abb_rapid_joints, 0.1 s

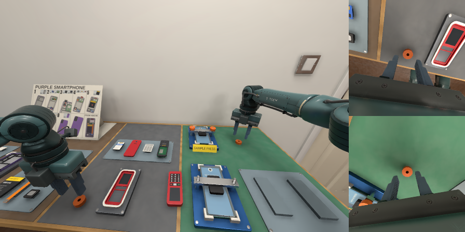R joints 107 23 -120 41 -63 87 -130, 629 -283 879, 0 0 -100, -60 -80 0, 40. L joints 125 81 -110 134 104 -97 56, 302 306 888, 0 -1 -100, 4 -100 1, 41. Torso joints 247. Base. Camera 121 7 1207, 90 7 -43, 8 -100 0
T_ROB_R: MoveAbsJ [106.5,23.1,-120.1,41.4,-62.8,86.6,-129.6], vmax, fine, tool0;
T_ROB_R: g_MoveTo 40.2;
T_ROB_L: MoveAbsJ [125.3,81.3,-110.0,134.5,104.3,-96.7,55.6], vmax, fine, tool0;
T_ROB_L: g_MoveTo 41.1;
Set_torso [246.9];
Set_base [0.0,0.0,0.0];

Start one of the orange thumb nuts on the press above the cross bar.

T_ROB_L: MoveAbsJ [124.5,81.8,-110.4,134.7,103.2,-96.1,55.9], vmax, fine, tool0;
